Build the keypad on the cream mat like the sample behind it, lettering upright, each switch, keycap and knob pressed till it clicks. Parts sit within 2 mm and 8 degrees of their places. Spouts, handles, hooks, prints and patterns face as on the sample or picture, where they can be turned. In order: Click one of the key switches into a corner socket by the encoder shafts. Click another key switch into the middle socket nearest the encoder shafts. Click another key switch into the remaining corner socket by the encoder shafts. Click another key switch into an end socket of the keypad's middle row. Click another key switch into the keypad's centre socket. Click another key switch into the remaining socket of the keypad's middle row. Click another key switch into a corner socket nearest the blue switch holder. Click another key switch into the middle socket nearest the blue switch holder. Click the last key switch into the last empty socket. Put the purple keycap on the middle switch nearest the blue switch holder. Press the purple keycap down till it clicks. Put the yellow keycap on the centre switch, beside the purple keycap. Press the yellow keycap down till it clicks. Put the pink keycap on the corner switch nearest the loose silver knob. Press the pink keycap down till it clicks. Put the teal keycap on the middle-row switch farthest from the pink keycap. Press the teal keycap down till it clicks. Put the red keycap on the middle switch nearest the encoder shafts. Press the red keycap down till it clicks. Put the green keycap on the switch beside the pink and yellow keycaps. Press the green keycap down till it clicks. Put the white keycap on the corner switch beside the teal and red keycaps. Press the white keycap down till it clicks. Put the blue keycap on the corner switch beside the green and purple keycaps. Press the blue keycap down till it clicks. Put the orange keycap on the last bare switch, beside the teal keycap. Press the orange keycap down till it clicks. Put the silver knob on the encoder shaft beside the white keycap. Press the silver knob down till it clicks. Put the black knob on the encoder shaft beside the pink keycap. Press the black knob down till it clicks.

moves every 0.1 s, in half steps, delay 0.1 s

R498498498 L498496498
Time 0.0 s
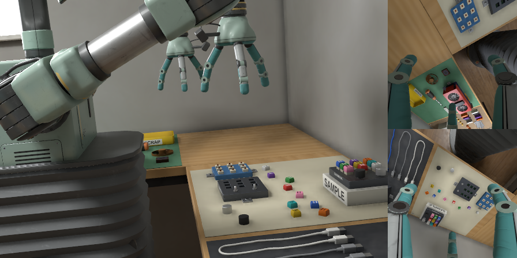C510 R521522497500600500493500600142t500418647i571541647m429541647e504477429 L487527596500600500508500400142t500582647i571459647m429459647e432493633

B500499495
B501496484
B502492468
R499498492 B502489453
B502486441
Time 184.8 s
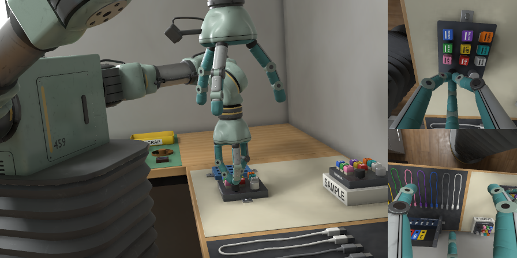C510 R513522432500600500536500593142t500418647i571541647m429541647e469477379 L517580511500600500579500561000t500507647i506496648m493496647e510515580

L498532500t500487494i484510491m515508491
L498514500t500472481i467520471m532519472
L498496500500500502500t500461466i456526447m542525449
L498492498t500460463i456526442m543525444
L498492498t500461464m542525445
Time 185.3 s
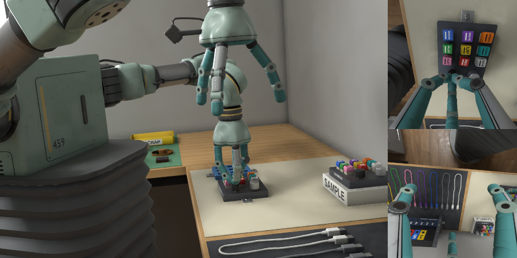C510 R514522432500600500536500593142t500418647i571541647m429541647e470478379 L517580511500600501579500561000t500504646i504496646m495497646e510515580

Li457526443
hold
hold
hold
L498474500t500468472i461524454m538522456
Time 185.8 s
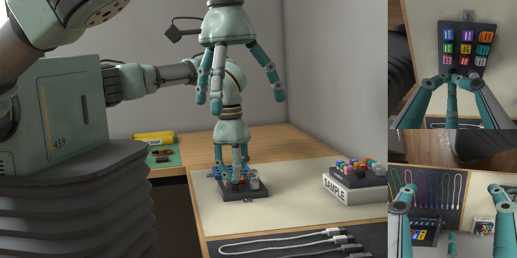C510 R513522432500600500536500593142t500418647i571541647m429541647e469477379 L517580511500600500579500561000t500504646i504496646m495497646e510515580

L496448500t500495493i484510485m514509486
L490416499t500531503i520489502m478487502
L480396498t500554502i550471501m450471501
L470386496i549470502
L462388495t500533498e497444492
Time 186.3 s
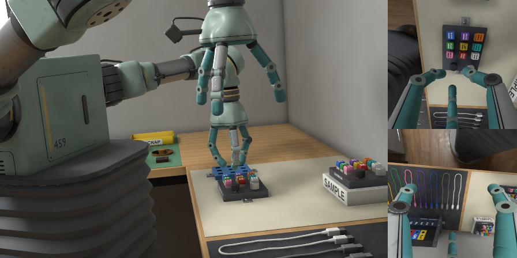C510 R513522432500600500536500593142t500418647i571541647m429541647e469477379 L515564511500600500579500562081t500551649i540476649m458476649e509508581

L460406495e497448492
L464428496i505497499
L474456497t500501500i502500500m499499500
hold
Li500501500
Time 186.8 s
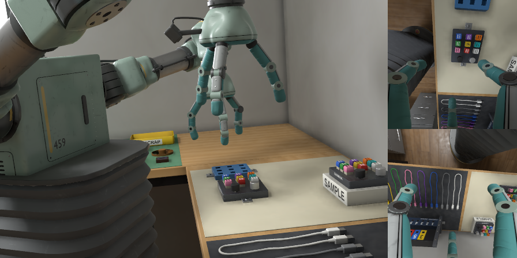C510 R513522432500600500536500593142t500418647i571541647m429541647e469477379 L509551510500600500579500561111t500563647i555468647m445468647e508501580

hold
hold
hold
hold
hold
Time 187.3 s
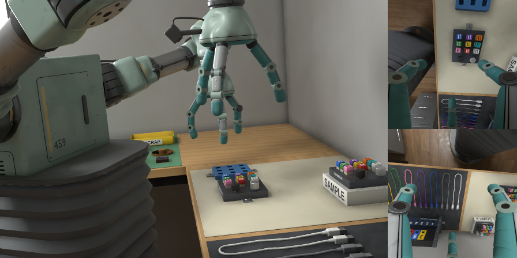C510 R513522432500600500536500593142t500418647i571541647m429541647e469477379 L509551511500600500579500561110t500563647i555469647m445468647e508500580

L496496498
hold
hold
hold
hold
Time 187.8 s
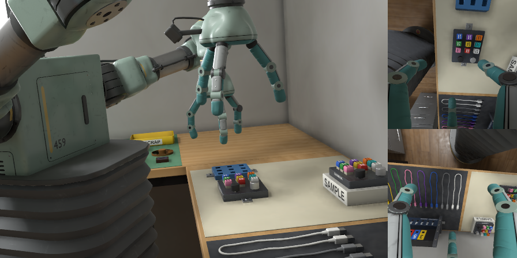C510 R513522432500600500536500593142t500418647i571541647m429541647e469477379 L509551510500600500579500561110t500563647i555469647m445468647e508500580

done
